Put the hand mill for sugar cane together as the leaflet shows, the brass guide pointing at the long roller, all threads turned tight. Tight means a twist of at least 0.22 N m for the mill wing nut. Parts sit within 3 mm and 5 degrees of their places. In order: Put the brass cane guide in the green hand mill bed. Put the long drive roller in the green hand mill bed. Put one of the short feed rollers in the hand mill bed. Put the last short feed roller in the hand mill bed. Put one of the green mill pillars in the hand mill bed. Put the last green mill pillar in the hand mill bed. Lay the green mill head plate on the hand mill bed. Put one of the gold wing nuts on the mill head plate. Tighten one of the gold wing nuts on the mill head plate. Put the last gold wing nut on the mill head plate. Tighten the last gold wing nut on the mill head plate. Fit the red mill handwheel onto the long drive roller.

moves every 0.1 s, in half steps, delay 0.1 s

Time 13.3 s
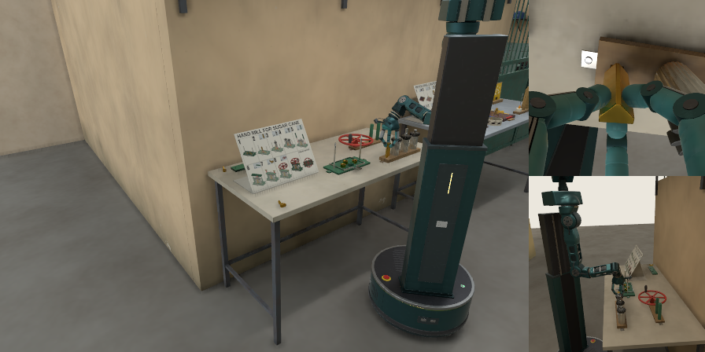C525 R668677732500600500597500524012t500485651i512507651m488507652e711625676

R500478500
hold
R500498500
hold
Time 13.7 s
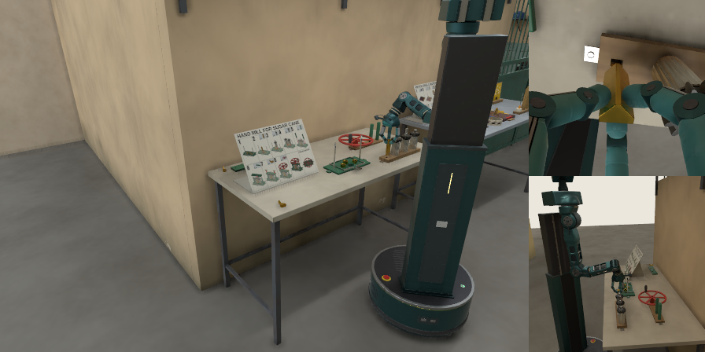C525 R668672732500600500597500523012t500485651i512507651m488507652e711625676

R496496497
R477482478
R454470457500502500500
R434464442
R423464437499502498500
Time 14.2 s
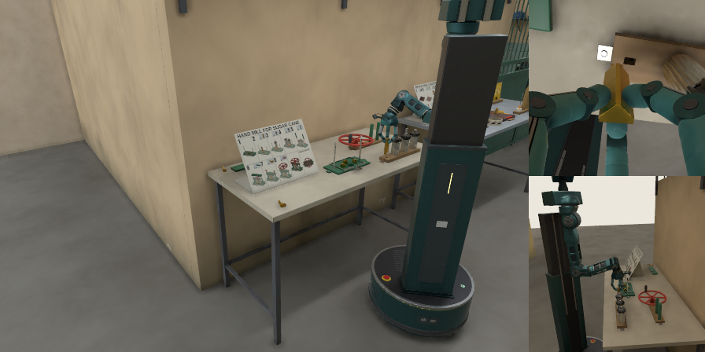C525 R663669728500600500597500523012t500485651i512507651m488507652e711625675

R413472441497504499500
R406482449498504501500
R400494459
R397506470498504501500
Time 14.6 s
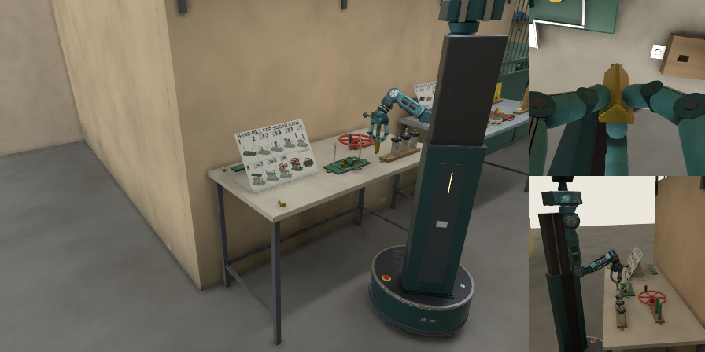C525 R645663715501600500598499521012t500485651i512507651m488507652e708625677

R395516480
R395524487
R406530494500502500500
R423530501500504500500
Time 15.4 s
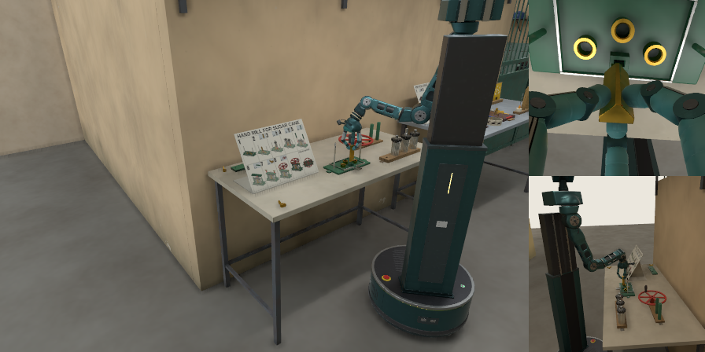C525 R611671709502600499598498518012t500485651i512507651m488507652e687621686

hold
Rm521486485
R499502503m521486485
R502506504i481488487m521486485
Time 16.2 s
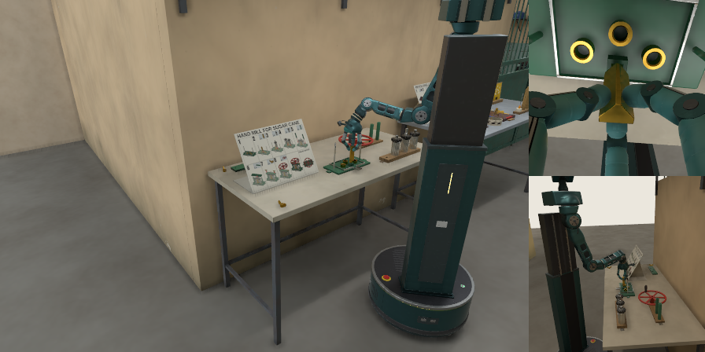C525 R612673710501600498598500517012t500485651i512507651m488507651e688621686

R502518499m521486485
R504526498m521486485
R504528498m520486485
R504528498
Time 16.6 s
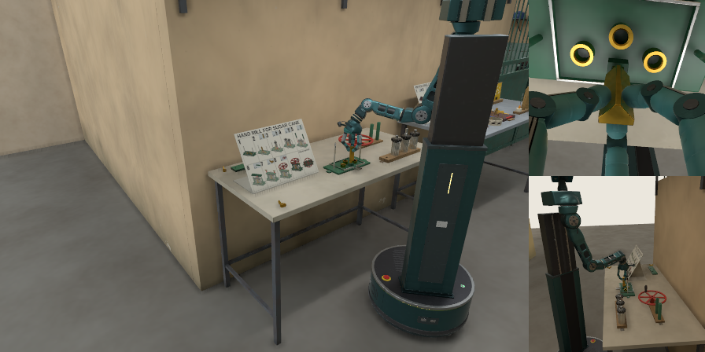C525 R611674711500600499599501517011t500486650i512507650m488507651e688621686

hold
hold
hold
R505510497
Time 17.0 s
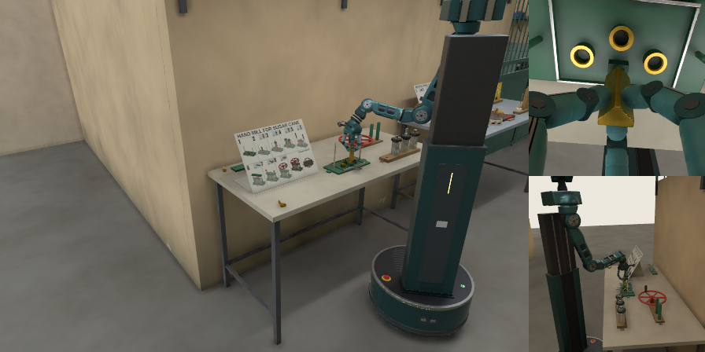C525 R611674711499600499599501517011t500486650i512507650m488507650e688621686

R505496497
R502486499
R500478500i480488487m522488486
R502482499
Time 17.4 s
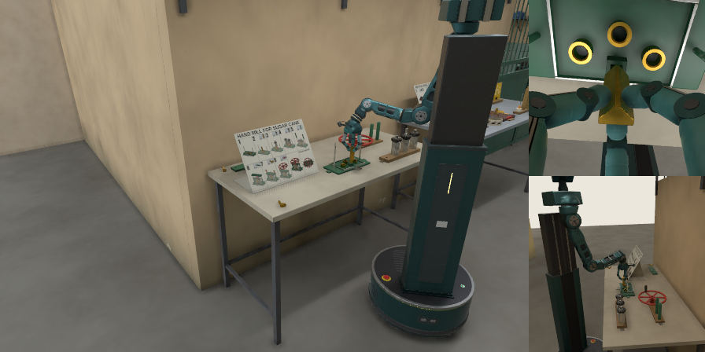C525 R612673710501600499598499517012t500486651i512507650m488507650e688622686

R504490498
hold
hold
hold
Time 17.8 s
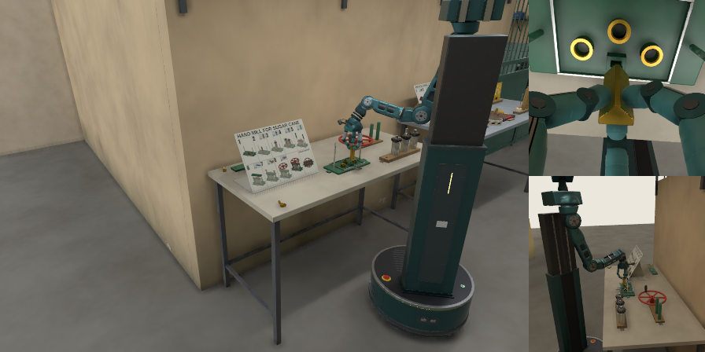C525 R612671710501600499598499517012t500486651i512507650m488507651e688621686

hold
R498504501500502500500
R497508499501506502500
R499512498
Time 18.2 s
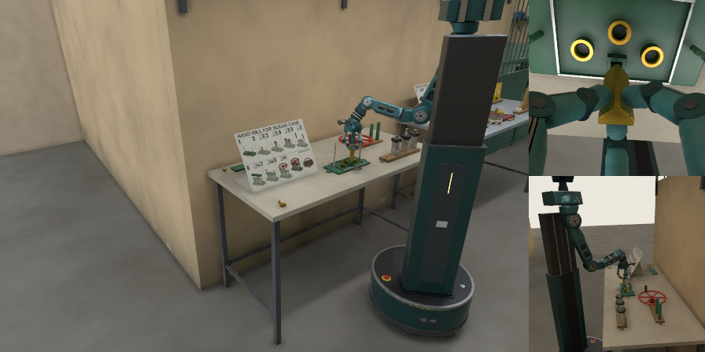C525 R612672710501600499599499517012t500486651i512507650m488507651e688621686

R502514499
R500514500
R500516500
R500516500
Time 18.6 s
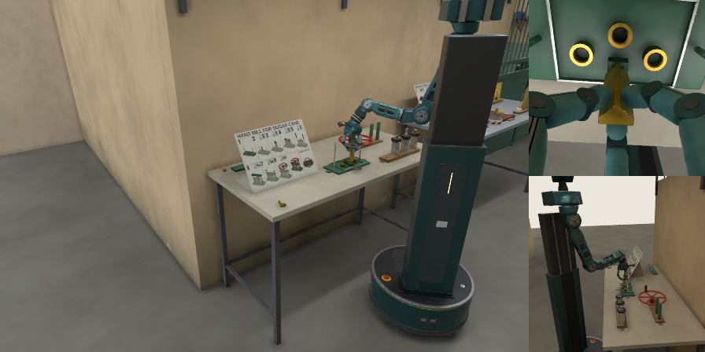C525 R611675710500600499599500515012t500486651i512507650m488507650e688622685

R500516500
R500510500
hold
hold
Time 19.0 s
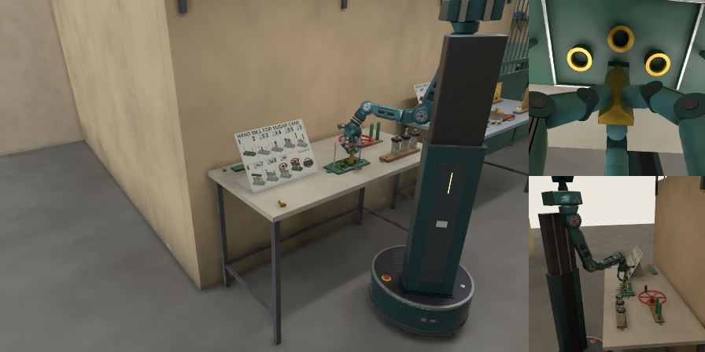C525 R611677710500600499599500515012t500486651i512507650m488507650e688622685

hold
Rt500508496i489494494m512493494
R500502500t500499500i499500500m501500500
Ri501500500m499500500
Rt500499500i501501500m499501500
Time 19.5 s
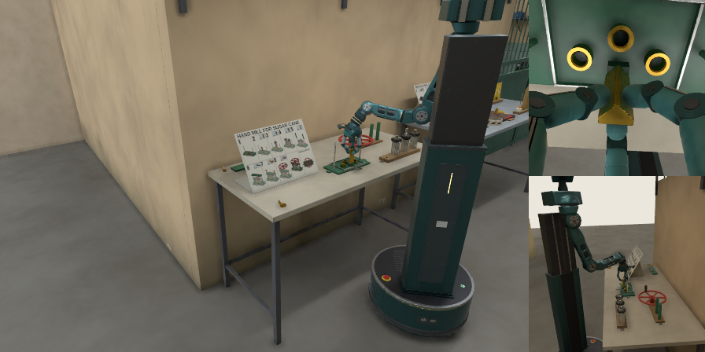C525 R611677710500600499599500515014t500484651i513507651m487508651e688622685

Rt500498500i501501500m499501500
Rt500497500i502501500m498501500
Ri502501500
Rm498501499
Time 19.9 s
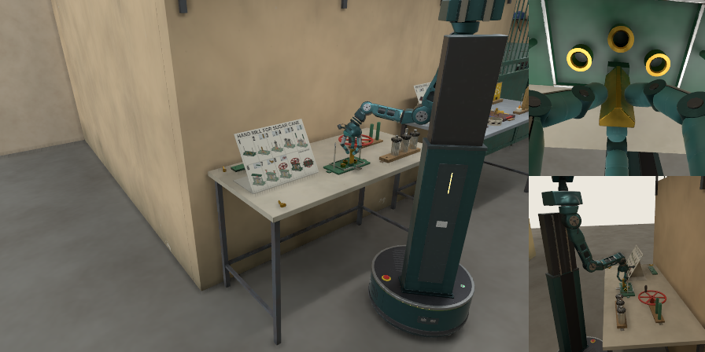C525 R611678710500600499599500515019t500482651i515508651m484509651e688622685

R502496499t500499500i502501500
R502478499t500497501i504502501m497502501
R501458502t500496501i505503501m496502501
R504440507502502504500t500496501m497502501
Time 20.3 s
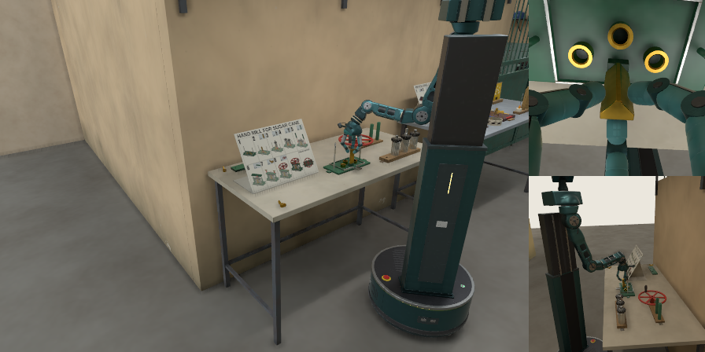C525 R611675710500600499599500515025t500479651i518510651m482510651e689622685

R511430517505506509500m498501501
R527432537513510527500
R542436559521512548500m499501501
R555446572530514554500t500499500
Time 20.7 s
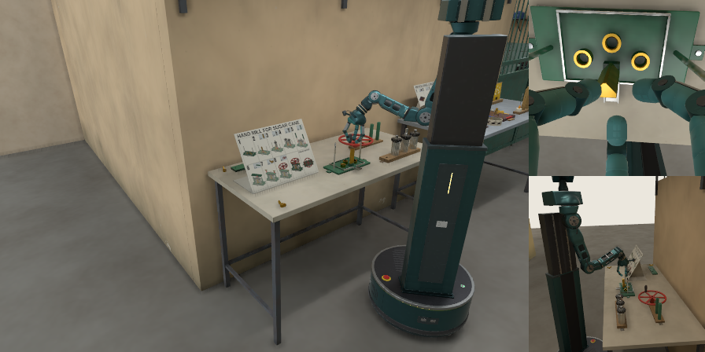C525 R615660716485599506598514510031t500476652i521512652m479512652e694623684

R561456578534516554500
R564464579540518553500i501500501
R566468575543518549500
R572474570543520541500
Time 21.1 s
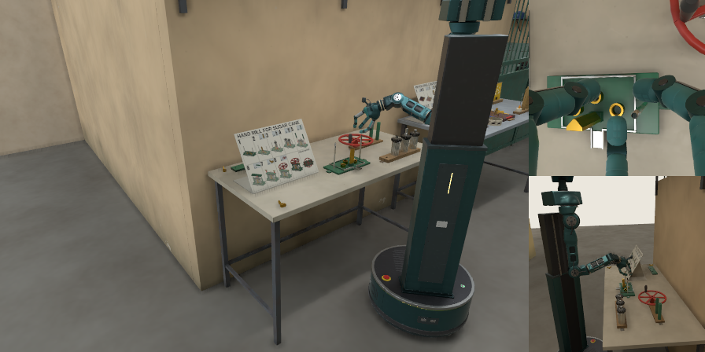C525 R627650733450580533586550508033t500475652i521512652m479512653e714625672

R579478566542522532500
R592480564534526516500
R605480563519528501500
R607482553498524483500
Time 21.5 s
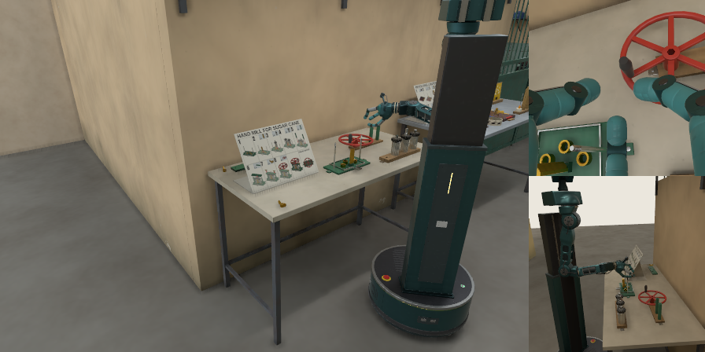C525 R645644748445558560577563510033t500475652i522512653m479512653e721623658

R604490541477522467500
R605498529462522459500
R607504521450522459500
R611508512443522463500
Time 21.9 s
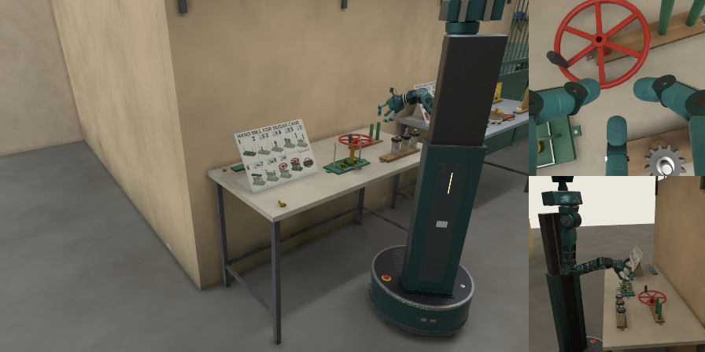C525 R668642756469578554589543488033t500475652i522512653m479512653e715624659

R612514505441522466500
R606526499437520473500
R600538495437518477500
R573554496453514485500
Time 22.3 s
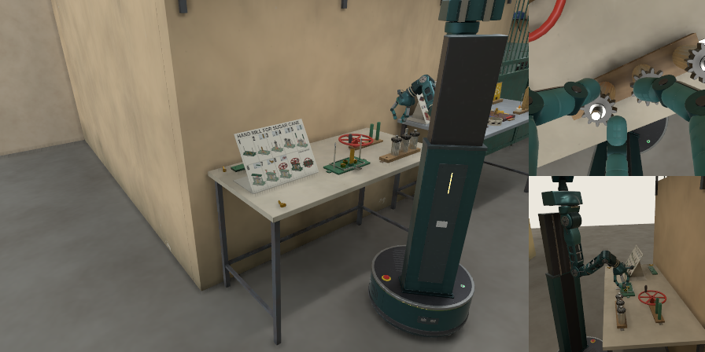C525 R691647756494598518592512463033t500475652i522512653m479512653e711625679

R542568498473510492500
R519568497
R504560495
R499538498
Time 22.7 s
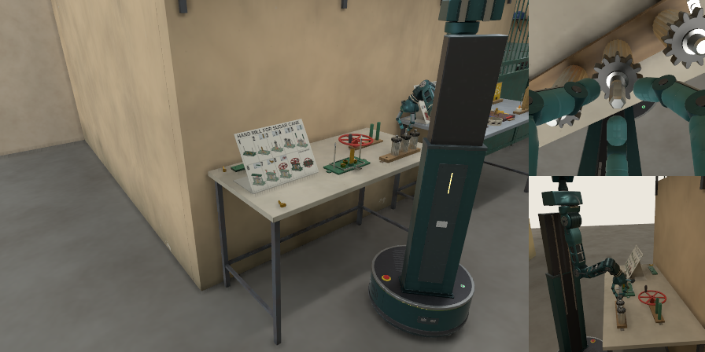C525 R700661755499600500590501457033t500475652i522512653m479512653e712625685

R500514500
hold
hold
Rt500501501i498499500m502499500
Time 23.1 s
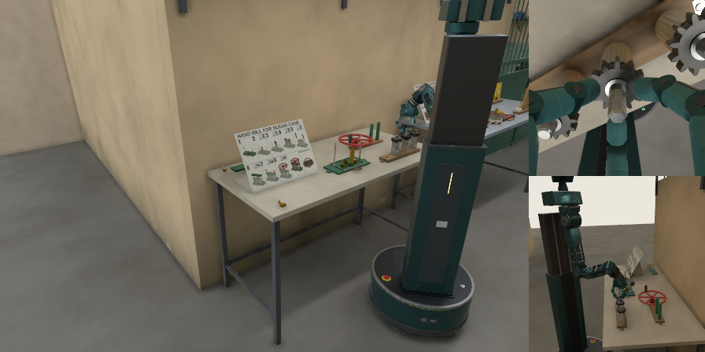C525 R700664755500600500590500457033t500475652i522512653m479512653e712625683

Rt500504501i495497500m505497500
Rt500505500
Rt500506500i495497500m505497500
Rt500506500i495497500m505497500
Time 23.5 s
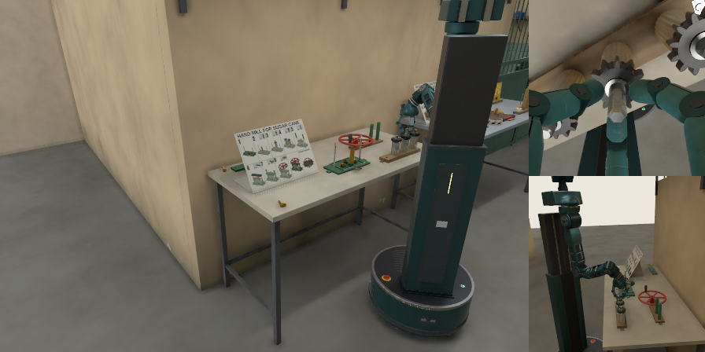C525 R700664754500600501590500457024t500479653i517510653m483510653e712625683

Rt500505500i495497500m505497500
Rt500506500i494497500m505497500
Rt500506499i495497499m505497499
Rt500505497i493496496m507496496
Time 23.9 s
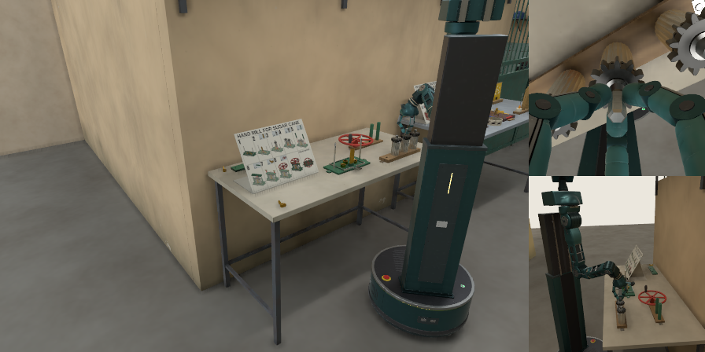C525 R700664754500600501590500457011t500486653i512507653m488507653e712625683

Rt500512493i483490489m517490489
Rt500519488i475485481m525486481
R500490500t500523486i471483476m529483477
R500478500t500523485i470483475m530483475
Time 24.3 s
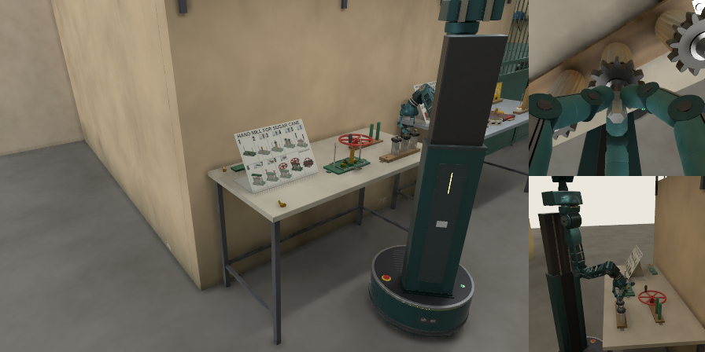C525 R700665754500600500590500457007t500488651i510506652m490506652e712625683

R499466503500500500500
R498462501
R500466500
hold
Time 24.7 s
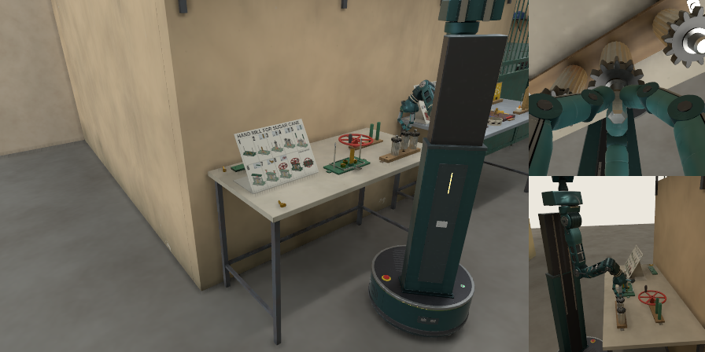C525 R699659755500600500590500457007t500489651i510506652m490506652e712625685

hold
hold
R466490512501492497500
R432484526500484496500
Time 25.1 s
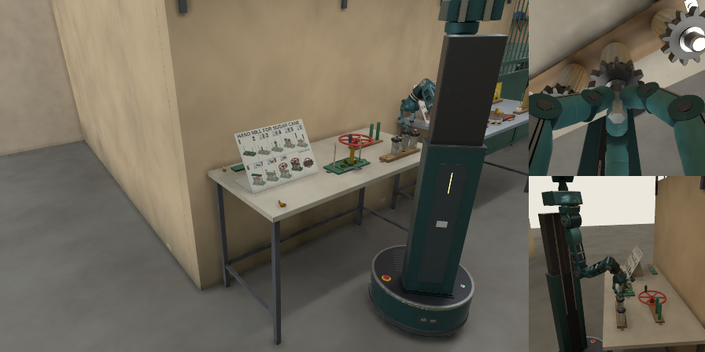C525 R699658755500600500591500457007t500489651i510506652m490506652e712625686

R409476529501482497500
R400470525501484502500
R395468516499484507500
R394468506499482510500
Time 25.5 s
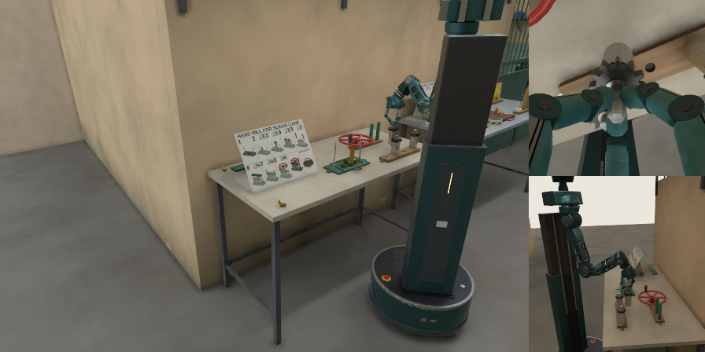C525 R679653761502600500595499470006t500489651i510506652m490506652e708623695

R395470496499480510500
R397472486499480510500
R396476477499478510500
R397480470499476510500
